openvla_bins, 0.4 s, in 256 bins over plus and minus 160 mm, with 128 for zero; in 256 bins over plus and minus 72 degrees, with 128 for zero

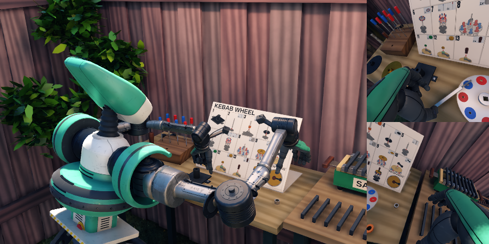R 362 149 1374, -7 88 47, 74 -27 62, 96, tips 15 -12 123, 21 106 124, 4 106 125, -13 107 122, -28 104 102. L 107 196 1649, 23 94 24, 19 20 -96, 21, tips 15 -22 124, 15 -72 125, 6 -43 74, -10 -40 65, -22 -39 59. Base. Camera 888, -5 -93 -36

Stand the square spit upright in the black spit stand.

128 128 128 128 128 128 255 128 128 128 128 128 128 128 128 128 128 128 128 128 128 128 116 160 135 129 113 153 44 128 126 128 128 129 128 128 128 128 128 128 128 128 128 128 128 128 128
